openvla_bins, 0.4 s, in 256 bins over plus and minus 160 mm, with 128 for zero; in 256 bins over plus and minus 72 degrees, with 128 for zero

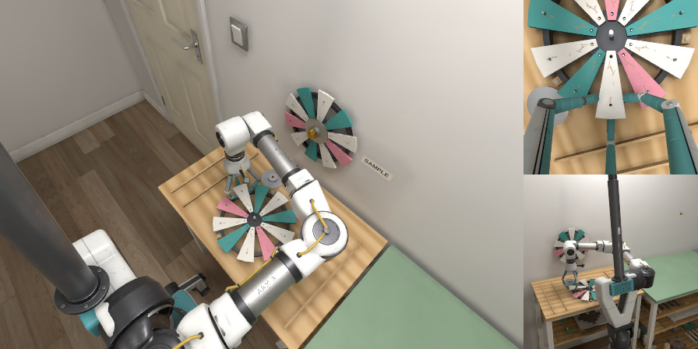R -74 57 962, 3 58 82, -100 -6 8, 45, tips 0 -29 199, 25 15 199, -25 14 199. Camera 867, 1 -56 -83

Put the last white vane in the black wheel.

128 128 131 132 126 130 45 128 128 128 128 127 127 128 128 128
